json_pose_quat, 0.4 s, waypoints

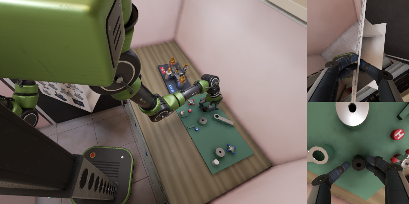R 349 -709 883, 0 0 -100, 38 93 1, 38, tips 0 -28 145, 12 27 147, -12 27 147. L 406 223 1072, -4 29 -96, 94 -32 -13, 0, tips 0 7 144, 12 -6 146, -12 -7 146. Base. Camera -175 -321 1671, 56 -4 -82, 5 -100 8
{"right": {"position": [0.349, -0.709, 0.883], "rotation": [0.001, 0.192, 0.981, 0.003], "gripper": 0.038, "thumb": [0.000, -0.028, 0.145], "index": [0.012, 0.027, 0.147], "middle": [-0.012, 0.027, 0.147]}, "left": {"position": [0.406, 0.223, 1.072], "rotation": [0.129, -0.811, -0.567, -0.068], "gripper": 0.000, "thumb": [0.000, 0.007, 0.144], "index": [0.012, -0.006, 0.146], "middle": [-0.012, -0.007, 0.146]}, "base": [0.000, 0.000, 0.000]}

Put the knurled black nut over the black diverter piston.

{"right": {"gripper": 0.023, "thumb": [0.000, -0.020, 0.145], "index": [0.012, 0.019, 0.147], "middle": [-0.012, 0.019, 0.147]}, "left": {"position": [0.405, 0.223, 1.073], "rotation": [0.128, -0.811, -0.567, -0.068], "thumb": [0.000, -0.017, 0.130], "index": [0.012, 0.017, 0.132], "middle": [-0.012, 0.017, 0.132]}}
